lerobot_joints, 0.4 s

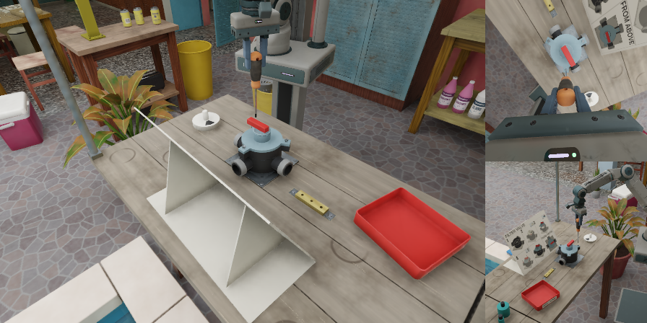R joints 14 40 60 86 -35 75 -1, 560 218 286, 0 0 -100, 78 -63 0, 30. Torso joints 592. Camera 1201 613 581, -63 -44 -65, -55 83 -3
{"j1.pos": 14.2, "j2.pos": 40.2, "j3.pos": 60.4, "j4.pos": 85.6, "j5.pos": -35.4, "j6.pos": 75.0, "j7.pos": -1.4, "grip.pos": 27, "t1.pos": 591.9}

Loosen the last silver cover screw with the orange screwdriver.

{"j1.pos": 7.5, "j2.pos": 34.7, "j3.pos": 47.4, "j4.pos": 85.8, "j5.pos": -26.3, "j6.pos": 71.2, "j7.pos": 49.8, "grip.pos": 18, "t1.pos": 593.1}
